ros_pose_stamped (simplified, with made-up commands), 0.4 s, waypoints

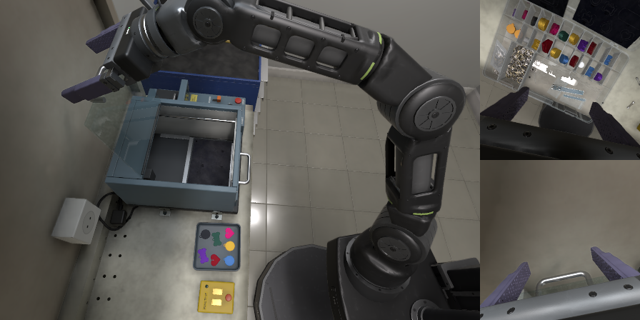R 663 -535 370, 84 -19 -50, -22 -98 0, 110. L 549 198 137, 0 0 -100, 0 -100 0, 110. Camera 482 -151 715, -15 -44 -89, -98 17 8
right_pose: {position: {x: 0.6629, y: -0.5345, z: 0.3699}, orientation: {x: 0.861, y: -0.096, z: 0.496, w: 0.057}}
right_gripper: {position: 0.1100}
left_pose: {position: {x: 0.5490, y: 0.1978, z: 0.1367}, orientation: {x: -1.000, y: 0.000, z: 0.001, w: 0.001}}
left_gripper: {position: 0.1100}

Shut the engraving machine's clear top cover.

right_pose: {position: {x: 0.6584, y: -0.5324, z: 0.3629}, orientation: {x: 0.862, y: -0.098, z: 0.494, w: 0.053}}
left_pose: {position: {x: 0.5491, y: 0.1978, z: 0.1367}, orientation: {x: -1.000, y: 0.000, z: 0.000, w: 0.000}}
